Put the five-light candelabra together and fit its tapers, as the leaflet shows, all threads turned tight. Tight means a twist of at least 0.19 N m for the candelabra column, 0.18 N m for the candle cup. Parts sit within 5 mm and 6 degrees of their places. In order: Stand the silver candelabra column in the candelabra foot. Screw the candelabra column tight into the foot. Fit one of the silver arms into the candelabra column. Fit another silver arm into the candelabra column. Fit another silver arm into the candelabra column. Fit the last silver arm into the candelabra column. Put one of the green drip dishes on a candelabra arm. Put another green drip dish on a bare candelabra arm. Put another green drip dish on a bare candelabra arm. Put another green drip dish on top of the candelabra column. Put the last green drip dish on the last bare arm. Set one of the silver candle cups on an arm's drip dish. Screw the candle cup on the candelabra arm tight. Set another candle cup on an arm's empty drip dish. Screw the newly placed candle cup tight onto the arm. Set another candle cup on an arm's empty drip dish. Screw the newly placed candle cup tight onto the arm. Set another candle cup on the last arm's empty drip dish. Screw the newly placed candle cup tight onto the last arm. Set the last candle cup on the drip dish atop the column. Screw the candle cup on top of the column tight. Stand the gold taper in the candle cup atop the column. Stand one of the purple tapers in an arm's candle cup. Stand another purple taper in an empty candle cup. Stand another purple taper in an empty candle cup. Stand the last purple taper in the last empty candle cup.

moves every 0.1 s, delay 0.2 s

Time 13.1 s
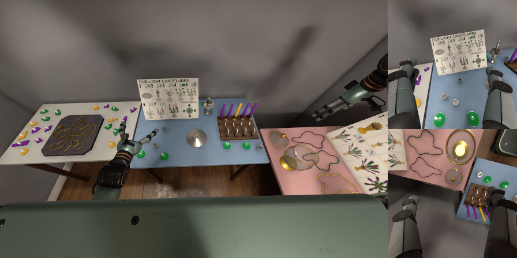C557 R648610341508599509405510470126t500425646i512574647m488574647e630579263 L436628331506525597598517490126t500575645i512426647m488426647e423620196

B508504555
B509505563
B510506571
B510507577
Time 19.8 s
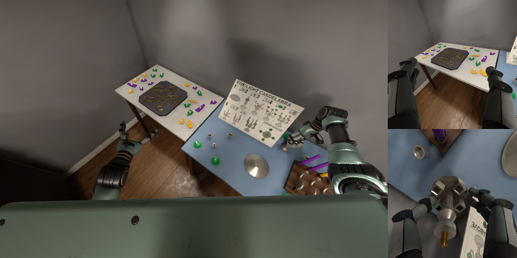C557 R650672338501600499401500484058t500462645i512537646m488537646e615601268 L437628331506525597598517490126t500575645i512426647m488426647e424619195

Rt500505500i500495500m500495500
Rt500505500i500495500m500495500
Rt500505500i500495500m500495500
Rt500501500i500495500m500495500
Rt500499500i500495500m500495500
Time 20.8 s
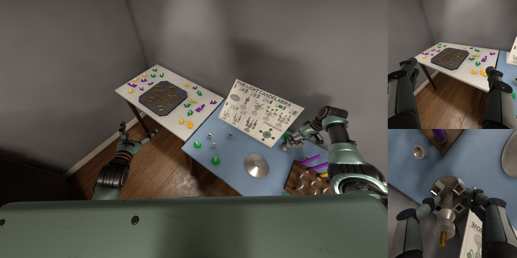C557 R650672338501600499401500484040t500469646i512527647m488526647e615601268 L437628331506525597598517490126t500575645i512426647m488426647e424619195

Rt500514496i500487497m500488497
Rt500513496
hold
Rm500488497
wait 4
R500498500
hold
hold
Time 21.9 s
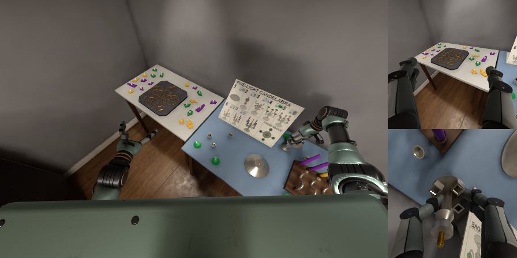C557 R650672338500600499401500484029t500477644i512523646m488523646e615601268 L437628331506525597598517490126t500575645i512426647m488426647e424619195

hold
R500491499
R500483499
R499475499501498500500t500516494m500488496
R496469498501495500500t500518493i500486495m500486495
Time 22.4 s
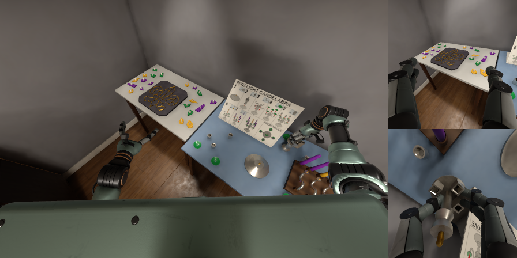C557 R651670338500600499401500484029t500476644i512523646m488523646e615601268 L437628331506525597598517490126t500575645i512426647m488426647e423619195

R489465494500486500500t500520492i500484495m500484495
R479464489500475500500t500521491i500483494m500483494
R466473482500466500500t500523491i500482494m500482494
R456480477500460500500
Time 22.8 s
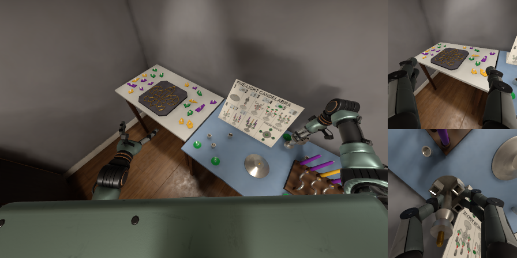C557 R648658337500600500404500470029t500477644i512523646m488522646e619598263 L436628331506525597598517490126t500575645i512426647m488426647e423619195

R447487472499455501500
R442489470499452501500
R438490468500450501500
R437491469500451501500
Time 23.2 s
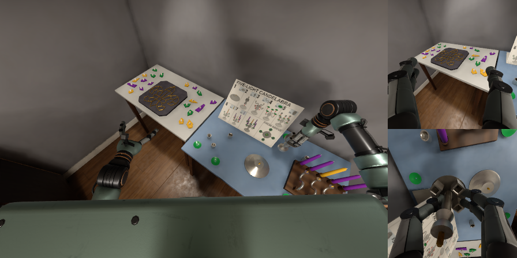C557 R629652328501600500438500422028t500477644i512523646m488522646e626593250 L436628331506525597598517490126t500575645i512426647m488426647e423619195

R439494469499456502500
R448499474500464501500
R464507482500477501500
R481512490500489501500
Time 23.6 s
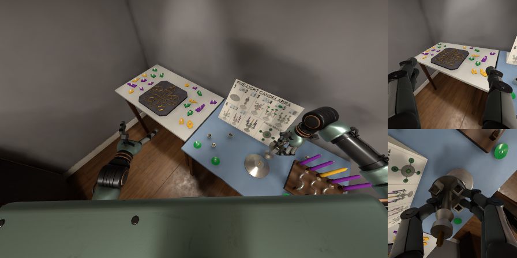C557 R604649315500600500499500400028t500477644i512523646m488522646e631587241 L437628331506525597598517490126t500575645i512426647m488426647e424620196

R491510496500496501500
R495506497
R497502499500499500500
R498500499
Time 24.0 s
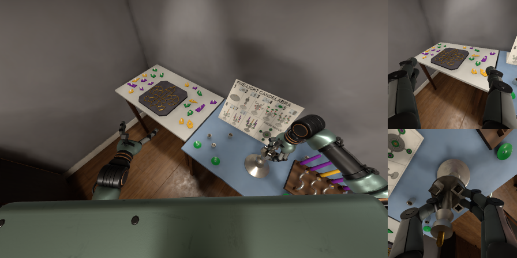C557 R597654311499600500516500401028t500477644i512523646m488522646e626596237 L437628331506525597598517490126t500575645i512426647m488426647e424620195

hold
hold
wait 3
R501500494
R503502489501500500500
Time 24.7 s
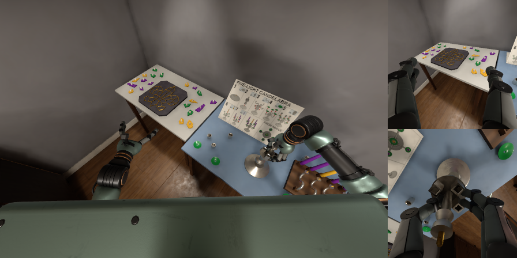C557 R596655311500600500516500401028t500477644i512523646m488522646e625598237 L437628331506525597598517490126t500575645i512426647m488426647e424620195

R503503491
R501503495
hold
R499500499
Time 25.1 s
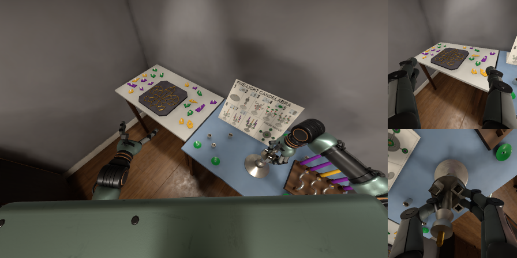C557 R598657308500600500516500401028t500477644i512523646m488522646e628592235 L437628331506525597598517490126t500575645i512426647m488426647e423620196

R499499500
hold
hold
hold
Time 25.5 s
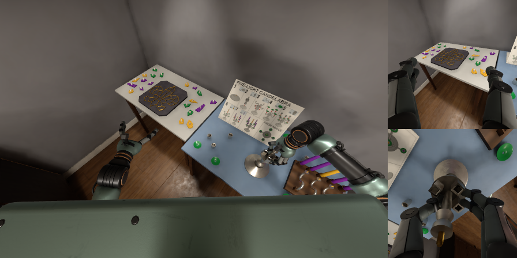C557 R598658308500600500516500401028t500477644i512523646m488522646e628593235 L437628331506525597598517490126t500575645i512426647m488426647e424620195

R499498499
R499499499500500499500
R499500499
R499501499
R499501499
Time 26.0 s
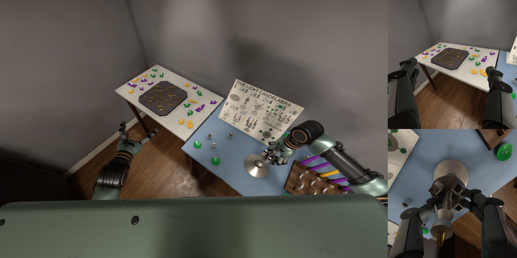C557 R598658308500600500516500401028t500477644i512523646m488522646e627594235 L437628331506525597598517490126t500575645i512426647m488426647e424620195

R499501499
R499502500
R499503500
R499503499
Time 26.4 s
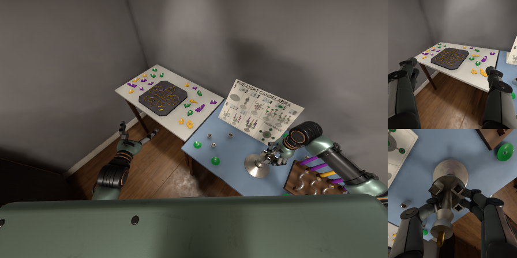C557 R598659308500600500516500401028t500477644i512523646m488522646e626596234 L437628331506525597598517490126t500575645i512426647m488426647e424620195

R499502499
R499497500t500520492i500480493m500480493
hold
hold
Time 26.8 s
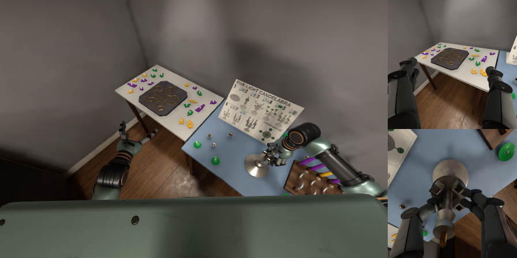C557 R598661309500600500516500401028t500478644i512524646m488523646e625597234 L437628331506525597598517490126t500575645i512426647m488426647e424620196

hold
hold
hold
R499498500500506500500
R498499500500514500500
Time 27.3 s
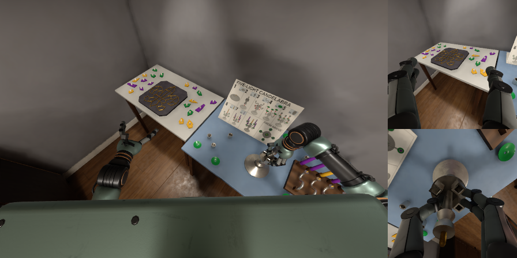C557 R598661308500600500516500401028t500478644i512524646m488523646e625597234 L437628331506525597598517490126t500575645i512426647m488426647e424620196

R497499500500531500500
R496499501500546500500
R495499501500554500500
R495499502500556500500
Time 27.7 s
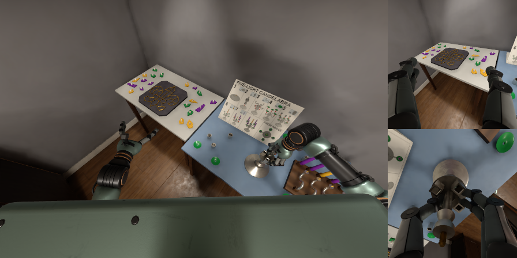C557 R597661308500600500494501400028t500478644i512524646m488523646e625598234 L437628331506525597598517490126t500575645i512426647m488426647e424620196

R496499503500557500500
R496499504500556501500
R497499504500555501500
R498499505500555501500
